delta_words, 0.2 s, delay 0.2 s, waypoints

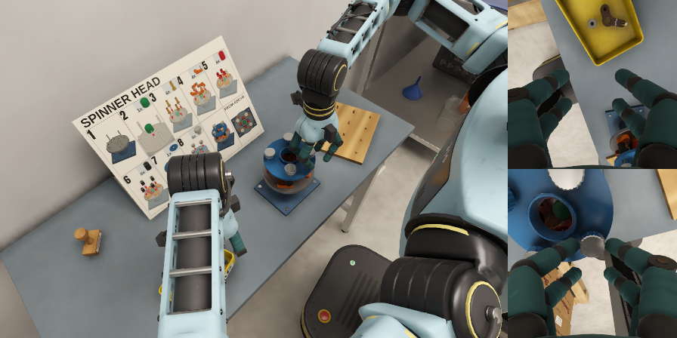R 109 578 427, 4 100 -7, 88 0 47, 26, tips 19 -21 131, 19 21 131, -19 21 131, -19 -20 131. L -90 564 223, 0 100 0, -50 0 86, 46, tips 19 31 131, 19 -31 131, -19 -32 131, -19 31 131. Base. Camera 739, -4 82 56, 100 5 0

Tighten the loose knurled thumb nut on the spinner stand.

R left 6 near 1 cw 19 close 21t500518493i500475488m500475488r500527487 L away 1 open 1t500500500i500500500m500500500r500500500 B500500500
